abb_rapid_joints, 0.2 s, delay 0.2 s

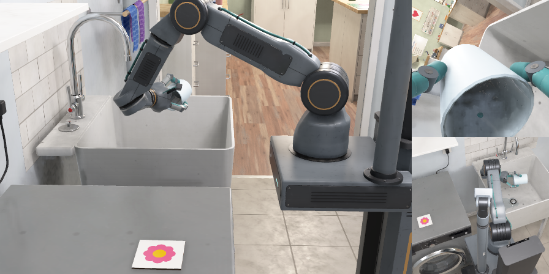R joints 14 58 92 -105 103 -61, 480 -348 106, -43 -88 -22, 11 19 -98, 72, tips 0 -47 146, 37 21 147, -37 22 146. Torso joints 520. Camera 329 1230 577, 3 -93 -36, -100 -3 0
MoveAbsJ [13.7,57.8,91.7,-105.2,103.1,-60.9], vmax, fine, tool0;
g_MoveTo 72.5;
Set_thumb [0.0,-46.6,146.4];
Set_index [37.3,20.8,146.5];
Set_middle [-37.4,22.0,146.3];
Set_torso [520.2];

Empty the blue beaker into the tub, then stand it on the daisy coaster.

MoveAbsJ [7.7,46.1,99.0,-82.6,88.9,-62.5], vmax, fine, tool0;
g_MoveTo 57.4;
Set_thumb [0.0,-31.4,143.8];
Set_index [18.5,9.2,142.1];
Set_middle [-18.4,9.0,141.4];
